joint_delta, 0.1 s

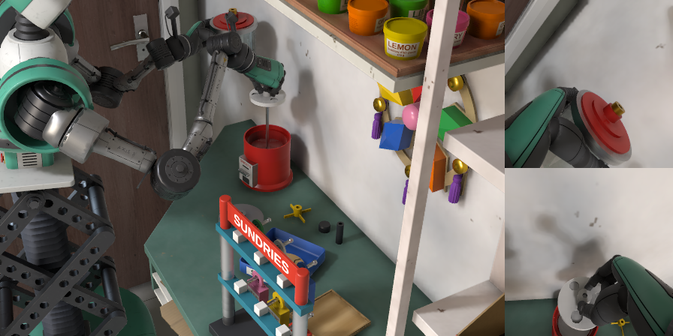R joints 61 26 -42 105 35 -90 72, 570 -44 273, 11 40 -91, 97 -25 1, 9, tips 15 30 124, 15 63 126, 7 45 62, -10 43 56, -22 42 51. L joints 36 16 -44 126 -48 -100 136, 527 133 356, 99 -10 -11, -10 -100 0, 96, tips 14 15 122, 20 -111 120, 3 -110 125, -13 -109 121, -29 -104 103. Torso joints 279. Base. Camera 72 -1568 1147, 24 79 -57, 96 -29 0

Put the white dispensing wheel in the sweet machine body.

R456520478507476550512491t502515496i502485495m500499501r500500500l500500500 L499500499501499500500499t501474505i500505502m502516501r500507502l500503502 T501 B500500500
